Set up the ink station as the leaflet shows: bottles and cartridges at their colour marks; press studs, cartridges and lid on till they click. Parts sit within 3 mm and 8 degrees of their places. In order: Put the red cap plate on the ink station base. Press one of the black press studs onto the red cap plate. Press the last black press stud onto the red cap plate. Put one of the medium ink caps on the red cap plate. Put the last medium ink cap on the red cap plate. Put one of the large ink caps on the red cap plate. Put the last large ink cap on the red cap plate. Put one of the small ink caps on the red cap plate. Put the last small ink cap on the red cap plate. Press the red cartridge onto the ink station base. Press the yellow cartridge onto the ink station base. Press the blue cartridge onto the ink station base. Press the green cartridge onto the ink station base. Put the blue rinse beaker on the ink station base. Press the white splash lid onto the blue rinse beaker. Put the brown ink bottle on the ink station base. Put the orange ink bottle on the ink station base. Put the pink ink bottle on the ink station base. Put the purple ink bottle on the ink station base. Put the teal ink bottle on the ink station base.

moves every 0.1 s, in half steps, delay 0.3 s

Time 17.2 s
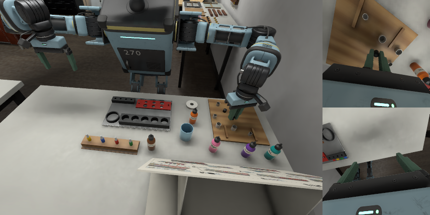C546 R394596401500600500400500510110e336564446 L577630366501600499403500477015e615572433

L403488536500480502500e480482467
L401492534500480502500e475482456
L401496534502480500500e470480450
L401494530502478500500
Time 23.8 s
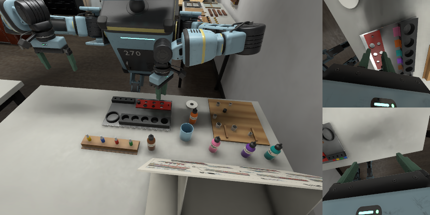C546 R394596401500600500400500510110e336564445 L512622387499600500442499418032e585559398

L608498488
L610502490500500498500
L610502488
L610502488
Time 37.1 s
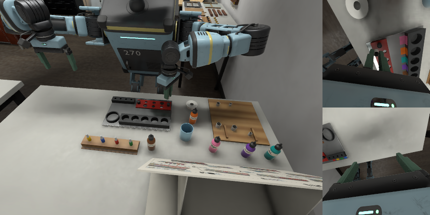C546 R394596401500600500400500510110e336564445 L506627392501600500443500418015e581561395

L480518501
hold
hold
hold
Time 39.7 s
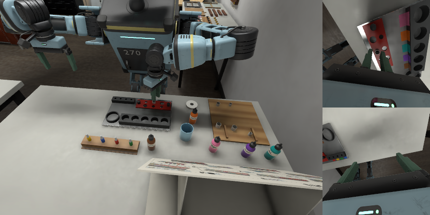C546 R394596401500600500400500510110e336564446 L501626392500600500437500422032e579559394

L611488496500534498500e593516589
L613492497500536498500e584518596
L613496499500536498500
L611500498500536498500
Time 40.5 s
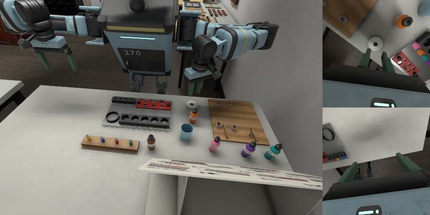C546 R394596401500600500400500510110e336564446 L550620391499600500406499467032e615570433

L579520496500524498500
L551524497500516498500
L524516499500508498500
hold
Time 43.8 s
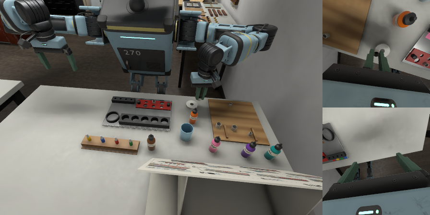C546 R394596401500600500400499510110e336564445 L543626389500600500400500495015e610568424

L396502493e416476417
L396504495500502500500
L398506495500502500500
L400512495500504502500
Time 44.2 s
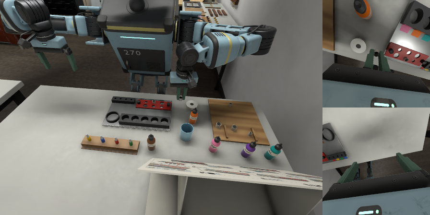C546 R394596401499600500400499510110e336564445 L520625387500600500400500497015e594563405

L408518494e416500451
L434524495500502502500
L460526497
L482518500
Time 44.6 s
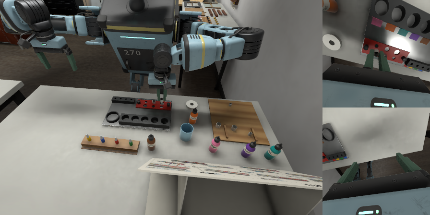C546 R394596401500600500400499510110e336564445 L499628386501600500400501499015e574562391

hold
hold
hold
L502510500
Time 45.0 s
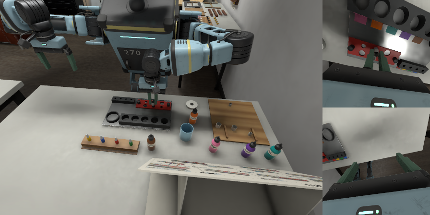C546 R394596401500600500400500510110e336564446 L494632386500600500400500500015e569564388

L504518502
L502522502
L500518500
L500512500
hold
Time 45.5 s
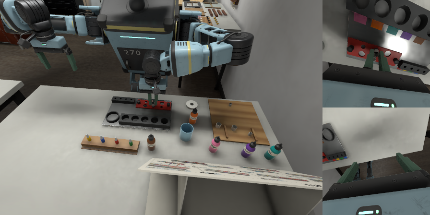C546 R394596401500600500400500510110e336564446 L494634386500600500400500500015e569566388

hold
L500500500500500500510
L500500500500500500508
hold
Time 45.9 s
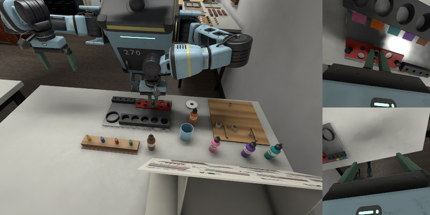C546 R394596401500600500400500510110e336564446 L494636386500600500400500500015e569566388

hold
hold
hold
L500488500
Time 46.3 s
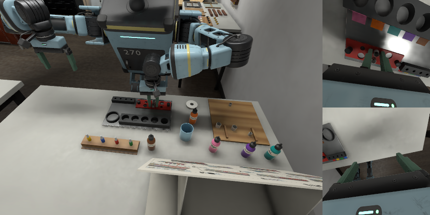C546 R394596401500600500400500510110e336564446 L494636386500600500400500500023e569566388

L504474501
L518460500500496500500
L538452501500490500513
L565452498500482500500e564470538
L587462497500476500500
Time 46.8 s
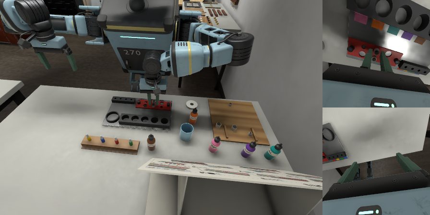C546 R394596401500600500400500510110e336564446 L496631386500600500400500499023e571564389

L600474495500472500500
L604482489500472498500
L603488485500470498500
L601492481500470498500e572512570
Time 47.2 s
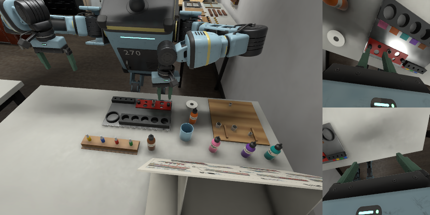C546 R394596401500600500400500510110e336564445 L516622385499600500402499480036e588561400

L600494475500470500500e560512568
L599494468500470500500e550516563
L597498464500470498500e539518554
L596498460500470498500e530512546
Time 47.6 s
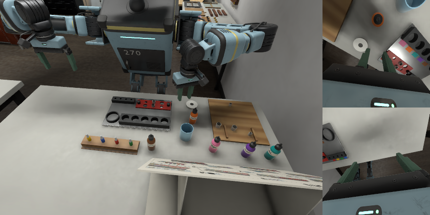C546 R394596401500600500400500510110e336564446 L534621382500600500408499461036e604564415

L593500454500470500500
L591500449500470500500
L588504447500470498500
L584504442498470498500
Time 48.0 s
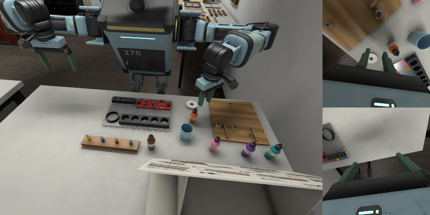C546 R394596401500600500400500510110e336564445 L555620373499600500419500441036e611567425

L578508440498472500500
L572514443500474500500
L552520454500480498500
L532522470498488498500
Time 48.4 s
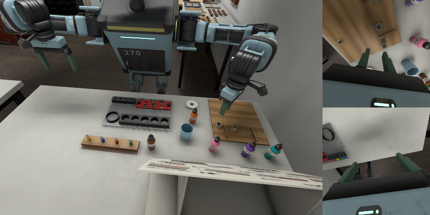C546 R394596401500600500400500510110e336564445 L573621361500600500434500425036e612569427

L514514484
hold
hold
hold
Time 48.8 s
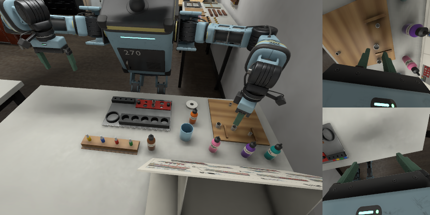C546 R394596401500600500400500510110e336564445 L582625354500600500442500419036e611570425

L498514500
L498528502e502502500
L498538502e502504500
L500538502e500506500
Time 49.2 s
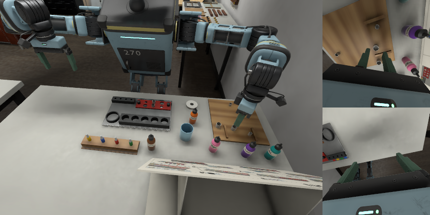C546 R394596401500600500400500510110e336564445 L582626354500600500442500419036e611570425

L500534502
L500526500
L500516500
hold
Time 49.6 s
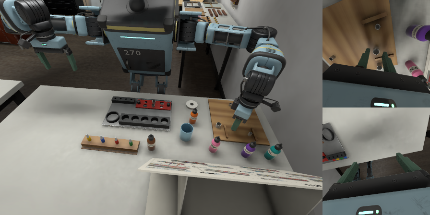C546 R394596401500600500400500510110e336564446 L581635355500600500442500419036e611571424

hold
L500500500500500500464
hold
L500500500
hold
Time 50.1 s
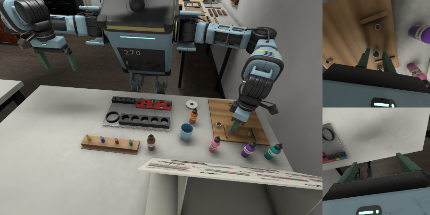C546 R394596401500600500400500510110e336564446 L581636355500600500442500419036e611572424

hold
hold
L498478502
L491458507
L469444524
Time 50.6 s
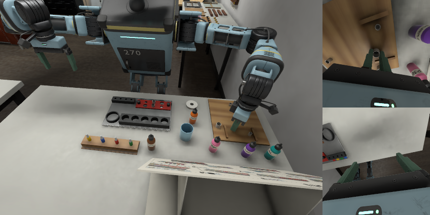C546 R394596401500600500400500510110e336564446 L581636355500600500442500419019e611572424

L446444541
L429456553
L416474558
L408486557502498502500e493486491
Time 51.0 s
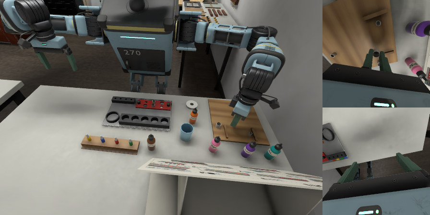C546 R394596401500600500400500510110e336564446 L577627358500600499442500419019e612570426

L404494554e486482480
L401498552
L399500549
L398500543
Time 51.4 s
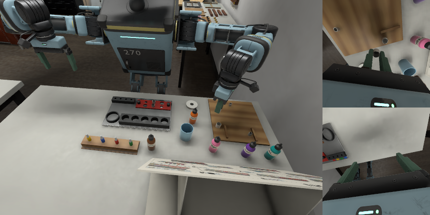C546 R394596401500600500400500510110e336564446 L559621370500600499442500418019e611567425

L396502537e451478439
L395502533e440474434
L393502529e430478430
L392504524e420482429
